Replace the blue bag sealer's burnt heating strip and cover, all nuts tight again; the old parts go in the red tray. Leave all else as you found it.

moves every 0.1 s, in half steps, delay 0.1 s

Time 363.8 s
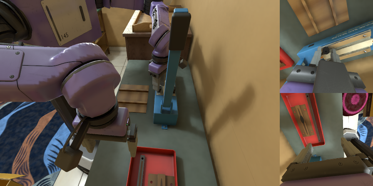C542 R482586290500600500401500511094e400513279 L519604373500600500562500579033e516539458

L545486603500426500500e498480595
L548496613500418500500
L549500615501418502500
L549502612501418502500
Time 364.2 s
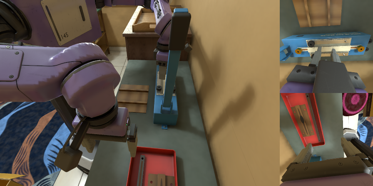C542 R482586290500600500401500511094e400513279 L527601391500600499523501597033e515535476

L549500612501420502500e474488593
L549500612502420499500e469492588
L548500613502420499500e465496584
L548500613502420499500
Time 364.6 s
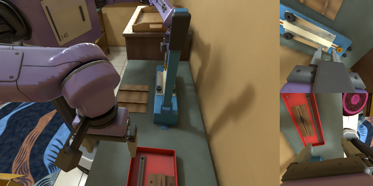C542 R482586290500600500401500511094e400513279 L535601410500600499473501596033e510534492

L548502613501420502500
L547506611501418502500
L545524603501412502500
L538548591500406500500e471510539
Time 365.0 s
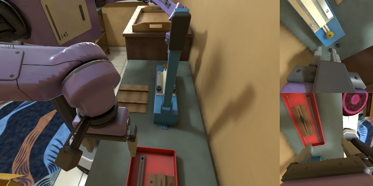C542 R482586290500600500401500511094e400512279 L544602430500600500430500572033e504532504

L525576564502410499500e484520520
L514592541502420499500e494526506
L506582519502438499500
L501564511500456500500
